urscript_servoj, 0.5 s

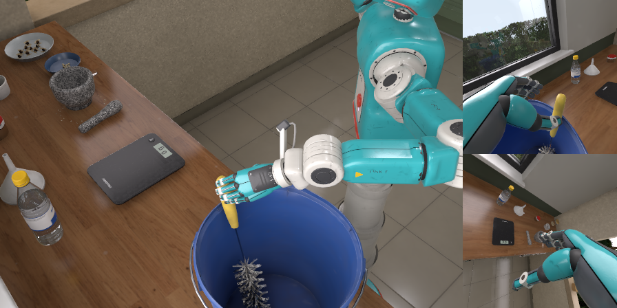R joints 141 1 -84 46 -85 103 -134, 347 6 527, 0 0 -100, 100 0 0, 63, tips 10 -8 81, 14 69 82, 3 70 83, -8 70 80, -19 69 68. L joints 48 113 -47 109 106 -26 47, 330 352 339, 48 -47 -74, -81 -56 -17, 46, tips 10 -3 82, 13 -59 83, 2 -58 83, -8 -59 81, -18 -58 72. Torso joints 527. Camera 272 866 934, 8 -69 -72, -100 -8 -4
servoj([2.4538, 0.0250, -1.4706, 0.8084, -1.4886, 1.7903, -2.3389]) # right
rq_move(0) # right
set_thumb([0.010, -0.008, 0.081]) # right
set_index([0.014, 0.069, 0.082]) # right
set_middle([0.003, 0.070, 0.083]) # right
set_ring([-0.008, 0.070, 0.080]) # right
set_little([-0.019, 0.069, 0.068]) # right
servoj([0.8341, 1.9748, -0.8221, 1.9067, 1.8534, -0.4481, 0.8189]) # left
rq_move(70) # left
set_thumb([0.010, -0.003, 0.082]) # left
set_index([0.013, -0.059, 0.083]) # left
set_middle([0.002, -0.058, 0.083]) # left
set_ring([-0.008, -0.059, 0.081]) # left
set_little([-0.018, -0.058, 0.072]) # left
set_torso([0.527])

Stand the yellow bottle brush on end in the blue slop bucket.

servoj([2.4511, 0.0206, -1.4723, 0.8000, -1.4902, 1.7879, -2.3437]) # right
servoj([1.0959, 2.1982, -0.9062, 2.0063, 2.1129, -0.6183, 0.6323]) # left
rq_move(69) # left
set_thumb([0.010, -0.002, 0.082]) # left
set_index([0.014, -0.060, 0.082]) # left
set_little([-0.019, -0.060, 0.072]) # left
